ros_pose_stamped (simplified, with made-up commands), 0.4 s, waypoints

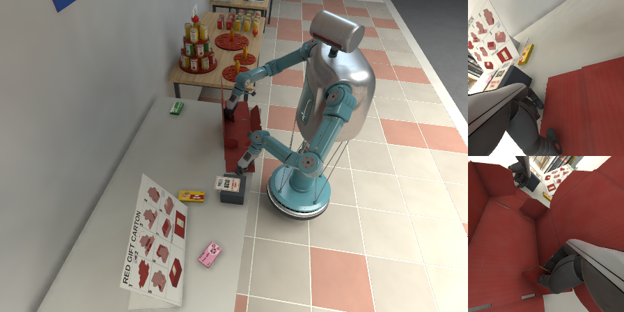R 532 -85 836, 6 -9 -99, 62 79 -3, 0, tips 15 40 123, 17 51 124, 6 45 63. L 452 290 781, -13 -11 -99, -73 -66 17, 28, tips 16 -17 106, 16 -78 108, 6 -44 74. Base. Camera 556 1197 1912, -3 -66 -75, -100 0 4
right_pose: {position: {x: 0.5325, y: -0.0848, z: 0.8363}, orientation: {x: 0.326, y: 0.944, z: -0.031, w: 0.044}}
right_gripper: {position: 0.0000}
right_thumb: {thumb_x: 0.0146, thumb_y: 0.0401, thumb_z: 0.1234}
right_index: {index_x: 0.0173, index_y: 0.0512, index_z: 0.1244}
right_middle: {middle_x: 0.0065, middle_y: 0.0447, middle_z: 0.0628}
left_pose: {position: {x: 0.4515, y: 0.2897, z: 0.7811}, orientation: {x: 0.911, y: -0.405, z: -0.035, w: 0.076}}
left_gripper: {position: 0.0283}
left_thumb: {thumb_x: 0.0159, thumb_y: -0.0174, thumb_z: 0.1064}
left_index: {index_x: 0.0159, index_y: -0.0778, index_z: 0.1075}
left_middle: {middle_x: 0.0060, middle_y: -0.0435, middle_z: 0.0744}
base: {forward: 0.0000, left: 0.0000, turn_left: 0.000}

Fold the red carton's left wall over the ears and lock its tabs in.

right_pose: {position: {x: 0.5324, y: -0.0848, z: 0.8332}, orientation: {x: 0.325, y: 0.944, z: -0.032, w: 0.041}}
right_thumb: {thumb_x: 0.0193, thumb_y: 0.0682, thumb_z: 0.1095}
right_index: {index_x: 0.0217, index_y: 0.0254, index_z: 0.1095}
right_middle: {middle_x: 0.0064, middle_y: 0.0447, middle_z: 0.0627}
left_pose: {position: {x: 0.4523, y: 0.2805, z: 0.8114}, orientation: {x: 0.909, y: -0.408, z: -0.036, w: 0.080}}
left_gripper: {position: 0.0274}
left_thumb: {thumb_x: 0.0162, thumb_y: -0.0172, thumb_z: 0.1061}
left_index: {index_x: 0.0157, index_y: -0.0756, index_z: 0.1082}
left_middle: {middle_x: 0.0060, middle_y: -0.0435, middle_z: 0.0750}
